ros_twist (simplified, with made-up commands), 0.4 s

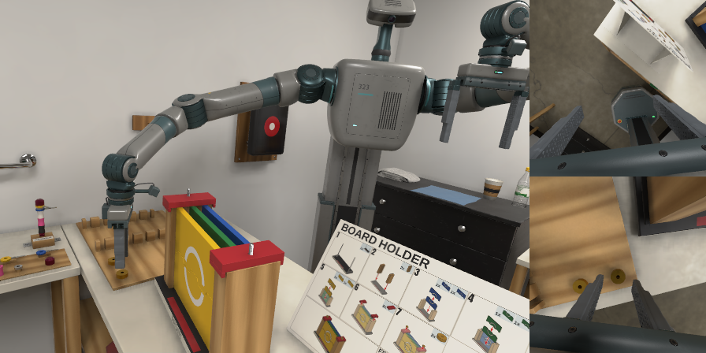R 491 -723 71, 0 0 -100, 95 32 0, 52. L 504 134 496, 0 0 -100, 0 -100 0, 128. Base. Camera 1304 -317 551, -97 -4 -24, -6 99 10

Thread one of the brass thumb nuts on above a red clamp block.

right_twist: {linear: {x: 0.002, y: 0.000, z: -0.094}, angular: {x: 0.00, y: 0.00, z: 0.00}}
right_gripper: {position: 0.052}
left_twist: {linear: {x: 0.000, y: 0.000, z: 0.000}, angular: {x: 0.00, y: 0.00, z: 0.00}}
left_gripper: {position: 0.128}
cmd_vel: {linear: {x: 0.000, y: 0.000}, angular: {z: 0.000}}
